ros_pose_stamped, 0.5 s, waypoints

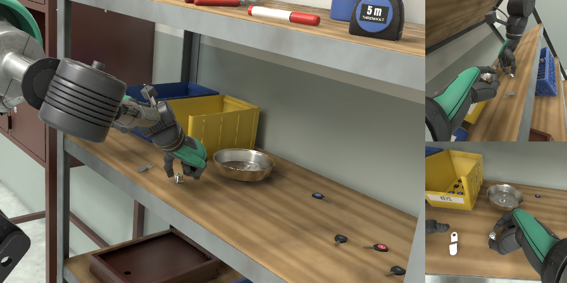R 437 -248 28, 13 47 -87, 97 -26 0, 14, tips 15 27 124, 16 68 125, 6 44 74, -10 40 66, -21 39 59. L 388 -108 71, 27 -37 -89, -51 73 -46, 0, tips 33 -78 95, 29 -110 121, 5 -40 64, -10 -37 59, -22 -37 55. Camera -277 -1166 493, 63 71 -32, 77 -63 9
right_pose: {position: {x: 0.4368, y: -0.2482, z: 0.0275}, orientation: {x: -0.767, y: -0.591, z: -0.199, w: 0.152}}
right_gripper: {position: 0.0144}
right_thumb: {thumb_x: 0.0153, thumb_y: 0.0266, thumb_z: 0.1238}
right_index: {index_x: 0.0157, index_y: 0.0682, index_z: 0.1248}
right_middle: {middle_x: 0.0061, middle_y: 0.0438, middle_z: 0.0737}
right_ring: {ring_x: -0.0099, ring_y: 0.0402, ring_z: 0.0660}
right_little: {little_x: -0.0210, little_y: 0.0392, little_z: 0.0593}
left_pose: {position: {x: 0.3875, y: -0.1082, z: 0.0711}, orientation: {x: -0.291, y: 0.927, z: -0.224, w: 0.077}}
left_gripper: {position: 0.0000}
left_thumb: {thumb_x: 0.0328, thumb_y: -0.0780, thumb_z: 0.0948}
left_index: {index_x: 0.0288, index_y: -0.1101, index_z: 0.1214}
left_middle: {middle_x: 0.0053, middle_y: -0.0401, middle_z: 0.0641}
left_ring: {ring_x: -0.0103, ring_y: -0.0373, ring_z: 0.0591}
left_little: {little_x: -0.0220, little_y: -0.0373, little_z: 0.0547}

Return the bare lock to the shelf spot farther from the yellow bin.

right_pose: {position: {x: 0.4380, y: -0.2463, z: 0.0194}, orientation: {x: -0.767, y: -0.590, z: -0.199, w: 0.152}}
right_gripper: {position: 0.0156}
right_thumb: {thumb_x: 0.0148, thumb_y: 0.0266, thumb_z: 0.1246}
right_index: {index_x: 0.0151, index_y: 0.0677, index_z: 0.1258}
right_middle: {middle_x: 0.0057, middle_y: 0.0432, middle_z: 0.0737}
right_ring: {ring_x: -0.0099, ring_y: 0.0400, ring_z: 0.0666}
right_little: {little_x: -0.0207, little_y: 0.0392, little_z: 0.0595}
left_pose: {position: {x: 0.3874, y: -0.1082, z: 0.0711}, orientation: {x: -0.291, y: 0.927, z: -0.224, w: 0.077}}
left_thumb: {thumb_x: 0.0327, thumb_y: -0.0781, thumb_z: 0.0946}
left_index: {index_x: 0.0289, index_y: -0.1102, index_z: 0.1213}
left_middle: {middle_x: 0.0052, middle_y: -0.0407, middle_z: 0.0638}
left_ring: {ring_x: -0.0104, ring_y: -0.0373, ring_z: 0.0591}
left_little: {little_x: -0.0217, little_y: -0.0374, little_z: 0.0546}
